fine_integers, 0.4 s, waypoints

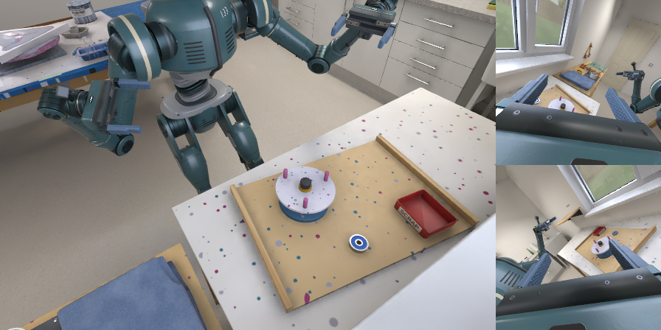R 277 -305 352, 66 75 -7, 67 -62 -41, 110. L 486 214 420, 31 -95 -8, -94 -32 8, 110. Base. Camera 897 -439 722, -57 40 -72, 62 78 -6
27733,-30471,35178,-18043,-3924,-13865,11000,48621,21431,41989,15365,-10183,13333,11000,0,0,0

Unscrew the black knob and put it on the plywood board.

27736,-30463,35192,-18039,-3929,-13862,11000,48613,21445,42000,15365,-10178,13341,11000,9612,898,-840
